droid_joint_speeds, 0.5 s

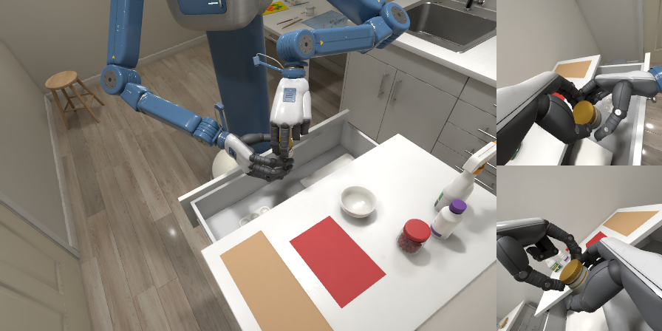R joints 39 12 -82 85 -121 -1 -115, 556 351 269, -33 93 -17, 94 33 0, 86, tips 21 13 177, 30 120 178, 6 120 178, -18 121 173, -39 124 155. L joints -1 55 -12 134 31 -78 43, 557 350 312, -1 0 -100, -100 -2 1, 55, tips 24 -28 176, 34 -105 178, 9 -102 177, -15 -61 79, -31 -59 72. Torso joints 611. Camera 1196 474 945, -62 -25 -74, -24 96 -12

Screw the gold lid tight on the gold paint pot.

[-0.01, 0.00, 0.01, 0.01, 0.00, 0.01, 0.00, 0.37, 0.000, 0.000, 0.000, 0.000, 0.000, 0.000, 0.000, 0.000, 0.000, 0.000, 0.000, 0.000, 0.000, 0.000, 0.000, 0.00, 0.00, 0.00, 0.00, 0.00, 0.00, 0.00, 0.71, 0.000, 0.000, 0.000, 0.000, 0.000, 0.000, 0.000, 0.000, 0.000, 0.000, 0.000, 0.000, 0.000, 0.000, 0.000, 0.000]
